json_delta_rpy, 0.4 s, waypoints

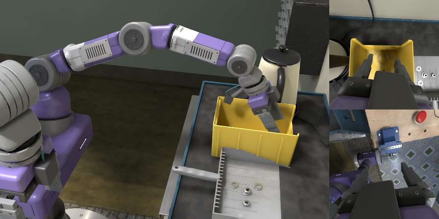R 325 -400 298, 0 0 -100, 0 -100 0, 94. L 743 161 105, 54 -6 -84, -16 -99 -3, 62. Camera 613 -734 779, -18 79 -59, 98 21 -1

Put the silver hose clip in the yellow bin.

{"right": {"position": {"x": -0.5, "y": 0.0, "z": 0.2}}, "left": {"position": {"x": -62.3, "y": -1.8, "z": 64.2}, "rotation": {"roll": 0.0, "pitch": -0.1, "yaw": 0.0}, "grip": 0.89}}
